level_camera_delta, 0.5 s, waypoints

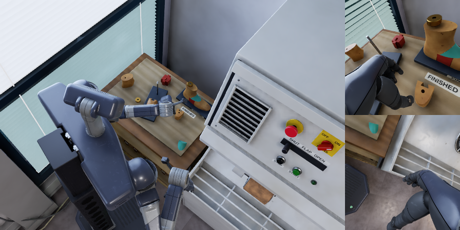R 94 1428 439, -34 91 -25, 73 42 53, 96, tips 15 -12 123, 21 106 124, 4 106 125, -13 107 122, -28 104 102. L 87 1574 963, 30 95 9, 30 -1 -95, 37, tips 15 -11 125, 15 -82 125, 6 -44 74, -10 -40 66, -21 -39 60. Base. Camera 1666, 5 86 50, 100 -6 0

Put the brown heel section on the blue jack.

R500500500 L531506490506433492501t500500500i500500499m500500500r500500500l500500500 B500500500
